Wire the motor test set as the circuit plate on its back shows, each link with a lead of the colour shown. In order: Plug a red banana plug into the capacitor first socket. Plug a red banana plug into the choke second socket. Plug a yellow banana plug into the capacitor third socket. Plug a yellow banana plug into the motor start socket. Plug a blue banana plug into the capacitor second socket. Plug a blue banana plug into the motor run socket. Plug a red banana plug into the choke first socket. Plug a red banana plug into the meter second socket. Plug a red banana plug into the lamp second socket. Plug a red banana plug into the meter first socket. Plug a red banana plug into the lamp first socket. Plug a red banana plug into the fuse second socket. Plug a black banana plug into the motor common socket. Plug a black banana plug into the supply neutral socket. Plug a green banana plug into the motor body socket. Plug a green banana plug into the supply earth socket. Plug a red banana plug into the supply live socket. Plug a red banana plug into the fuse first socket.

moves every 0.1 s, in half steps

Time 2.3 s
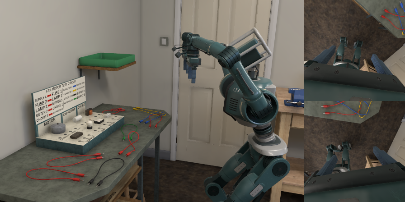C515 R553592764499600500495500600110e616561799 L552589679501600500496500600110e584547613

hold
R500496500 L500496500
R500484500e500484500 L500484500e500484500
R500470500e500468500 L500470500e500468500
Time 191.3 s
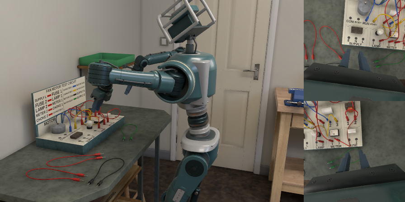C515 R458619725458591508518500598026e544564762 L426619631462591519544500590025e448556546

L502500502 B507509500
hold
hold
hold
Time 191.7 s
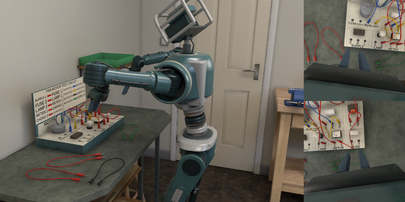C515 R456619724458591508518500598026e541564761 L425619629462591519544500590025e445556545

hold
hold
hold
L510508492501496494525
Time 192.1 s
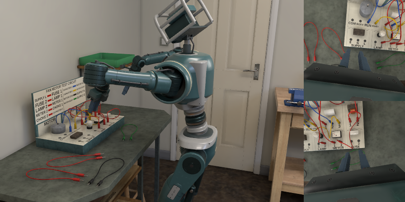C515 R456619724458591508518500598026e541564761 L424619629462591519544500590025e445556545

L520518481500490484500
L539534465501482469500
L555548451501476457500
L557554444501470449500
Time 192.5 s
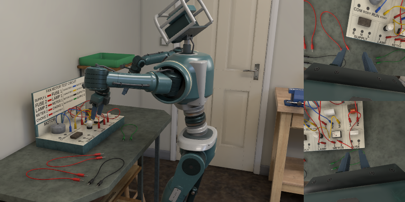C515 R456619724458591508518500598026e541564761 L432626623479596516532492594050e447559540

L550554446500468445500
L535552453502468442500
L520546461502470442500e510528481
L503540469504472442500e505526493
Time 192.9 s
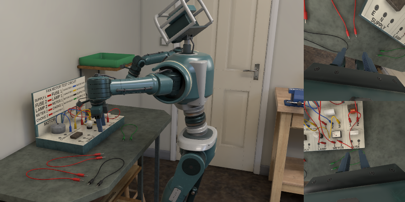C515 R456619723458591508518500598026e541564761 L440636612516597516504483599050e450566533

L489536476504474442500
L476534483503476440500
L467532489503478440500
L467538491502480444500
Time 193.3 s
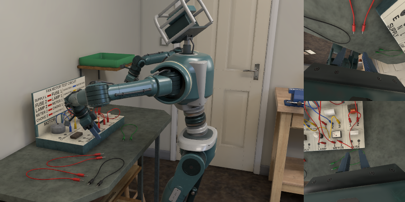C515 R456619723458591508518500598026e541565761 L436644608552582523480485597050e448574537

L472546492499482449500
L481552496496486456500
L489552498494490464500
L493544497495494477500
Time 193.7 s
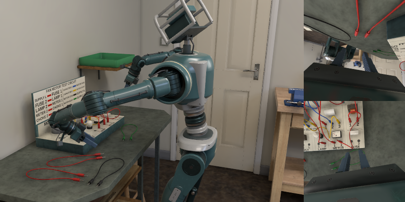C515 R456619723458591508518500598026e541565761 L431654607574561529467496594050e444586550

L498528498497496486500
L500514498
hold
hold
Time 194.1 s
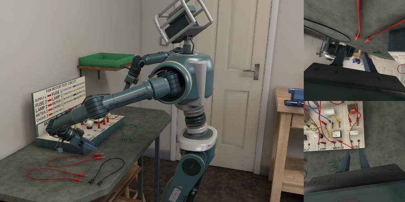C515 R456619723458591508518500598026e541565761 L431658607577557529465500594050e444590554

L498500500
hold
L500500500500500500472
L504506501
L509514504
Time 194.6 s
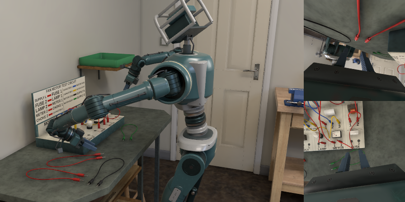C515 R456619723458591508518500598026e541565761 L432659607577557529465500594034e444590554

L518528508e498508509
L523540511498502500500
L523546509
L516546507
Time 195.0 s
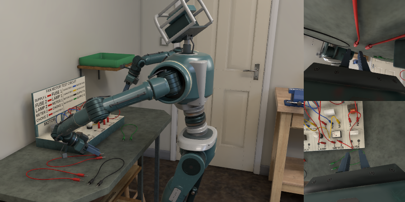C515 R456619724458591508518500598026e541564761 L436667609577558528466500594022e444593556

L507538503
L502528502
L500518502
L500510500
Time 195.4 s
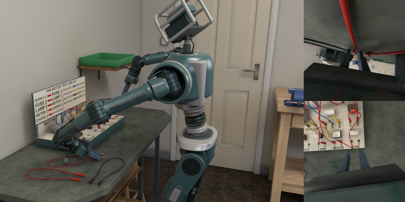C515 R456619723458591508518500598026e541564761 L437672609577557528466500594022e445597559

L500504500
hold
hold
R500500500500500500540
R500500500500500500540
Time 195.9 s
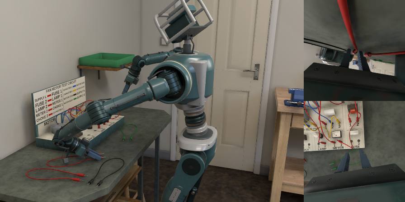C515 R456619723458591508518500598035e541564761 L436672610577557528465500594022e445597559

R500500500500500500540
R498500500500500500540
R498500500500500500540
R500500500500500500532
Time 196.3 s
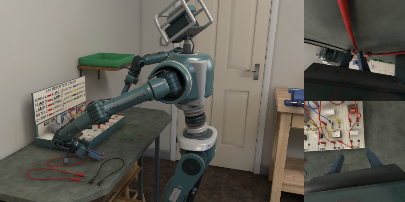C515 R456619724458590508518500598071e541564761 L436672610577557528465500594022e445597559

hold
hold
hold
hold
L500502500500500500477
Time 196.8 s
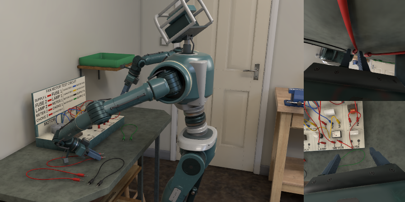C515 R456619724458590508518500598090e541564761 L436672610577557528465500594022e445597559

hold
hold
hold
hold
hold
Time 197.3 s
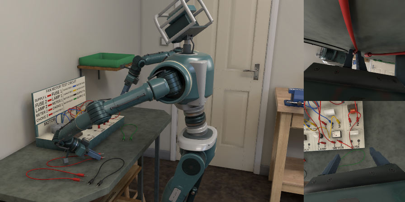C515 R456619724458590508518500598090e541564761 L436672609577557528466501594011e445597559

R499502496 L500496502500502502500
R499504488500498500500 L500486502501502506500
R502506479 L500466500503504512500
R502508473500496502500 L498444498502506518500
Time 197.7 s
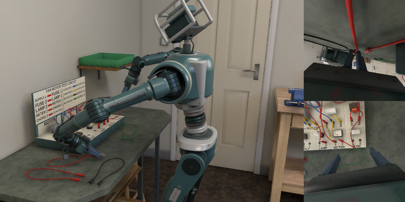C515 R456620721458590507517500599090e540565761 L437667610574561527468497595011e444594556

R502510465498496502500 L498426498498506529500e499430441
R504514452498494502500 L498418498494508538500e505416438
R504518444498492502500 L496412501492510547500e509408441
R505518439501492504500 L496410501487510554500
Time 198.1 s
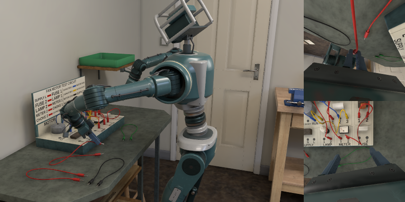C515 R456623711456590505512501599090e536565760 L435650609554582520475493597011e445578543

R505518439501492504500 L496408501484510559500
R504518436499492504500 L496404501481510564500
R504520436498492502500e451502484 L496404501481512564500
R504520436498492502500 L494402501479512562500
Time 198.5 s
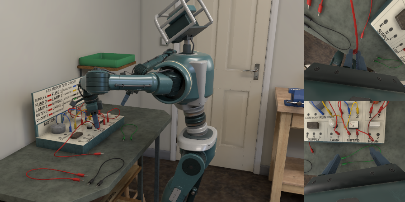C515 R457627697453588502507501600090e527567758 L434630610512599505486496599011e449561537

R505518438499492504500 L494404501478514558500
R507520437499490504500 L497404503476516557500
R505518438501490504500 L499404504475520553500
R504518436501492504500 L503408505473526547500e504432538
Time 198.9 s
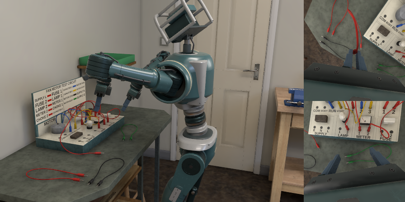C515 R458631684451587499500501600090e516570753 L433610610471595490498510600011e449547541

R504518434499492504500e444512467 L506414509472532541500e508432543
R504520436499492504500 L511420512469536534500e508436545
R505518438501492504500 L514422515465540526500e510440547
R505518438501492504500 L516428515462542521500
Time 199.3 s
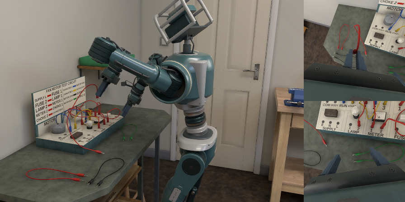C515 R459634672449586496495502600090e505573746 L435595613449584482517530594011e451534550

R504520436499492504500 L520434516458544515500
R504520436499492504500 L523436520455546510500e533430548
R507520437501492504500 L523440520452544506500e543426546
R507518437501492504500 L523438520454542506500e552426540
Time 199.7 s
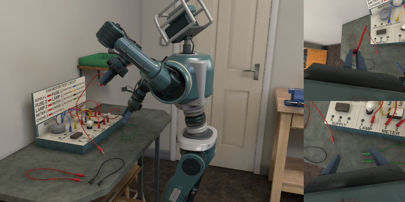C515 R460639657446584493489501599090e494578736 L440580617433571476543563565011e458520559

R505518438501492504500 L518442517462532502500e545446527
R503518438501492504500 L513442512472522502500e534464513
R505518438499492504500 L508444507482514502500e524478499
R504516442499492504500 L505444503492508500500
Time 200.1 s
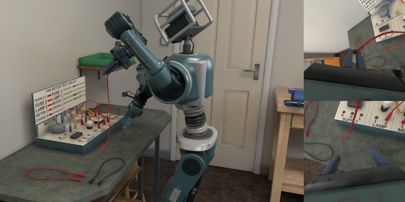C515 R461643644444582490484501599090e487583725 L443567619428565474550573546011e465511563

R505514450501494504500 L502444500
R504512460501496504500 L500448500
R502508471500496502500e488506472 L498458500
R502506479e491502479 L500470500
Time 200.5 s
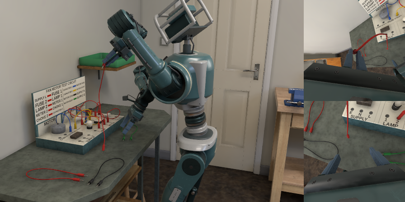C515 R461645636443581489480500598090e483587716 L443557619429565475551573545011e468510560

R501504485498498500500e495502487 L500482500
hold
R500500498
hold
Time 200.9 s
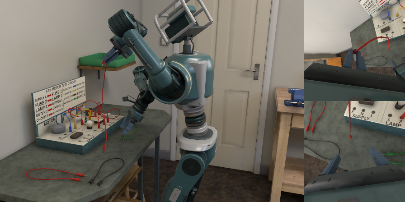C515 R462645635443581488480501598090e482587715 L443556619429565474551573545011e469509560

hold
hold
hold
L502500500
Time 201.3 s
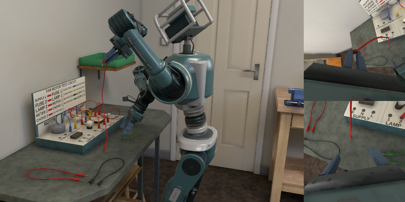C515 R462645635443581488480501598090e482587715 L443556619429565475551573545011e469509560

hold
hold
hold
R495510497500504502460
